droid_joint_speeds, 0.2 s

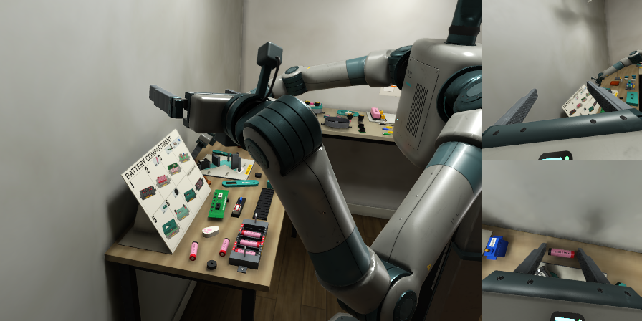R joints 71 41 -101 51 -102 33 28, 832 -479 880, 51 -5 -86, -9 -100 0, 79. L joints 40 36 19 103 -83 84 -35, 641 347 1398, 56 -83 -7, -83 -55 -13, 128. Torso joints 864. Camera 519 934 1556, 6 -90 -42, -100 -8 4

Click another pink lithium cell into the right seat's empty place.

[0.00, 0.00, 0.00, 0.00, 0.00, 0.01, 0.00, 0.68, 0.00, 0.00, 0.00, 0.00, 0.00, 0.00, 0.00, 0.00, 0.000]
